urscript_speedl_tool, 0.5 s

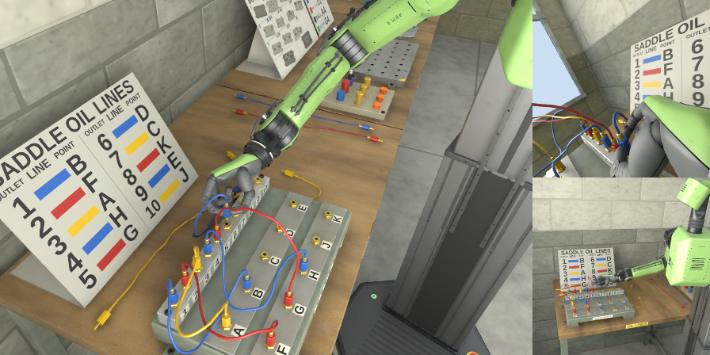R -62 579 548, 1 54 -84, -99 -9 -7, 1, tips 18 35 106, 19 59 108, 7 45 63, -10 43 55. Base. Camera 706, 2 65 76, 100 -3 0

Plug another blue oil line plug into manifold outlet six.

speedl(in_tool([-0.012, 0.001, 0.004, -0.01, 0.00, 0.03]), a=5)
rq_move(255)
set_thumb([0.000, 0.000, 0.000])
set_index([0.000, 0.000, 0.000])
set_middle([0.000, 0.000, 0.000])
set_ring([0.000, 0.000, 0.000])
set_base([0.000, 0.000, 0.000])
